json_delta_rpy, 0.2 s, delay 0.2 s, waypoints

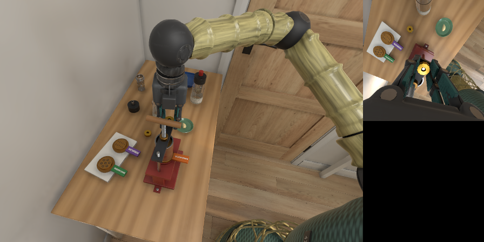R 671 -55 214, 0 0 -100, -86 -50 0, 26. Camera 489 228 628, 28 -56 -78, -85 -52 7

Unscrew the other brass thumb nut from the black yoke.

{"arm": {"position": {"x": 0.2, "y": -0.6, "z": -0.7}, "rotation": {"roll": 0.1, "pitch": 0.0, "yaw": 48.1}, "grip": 0.00}}
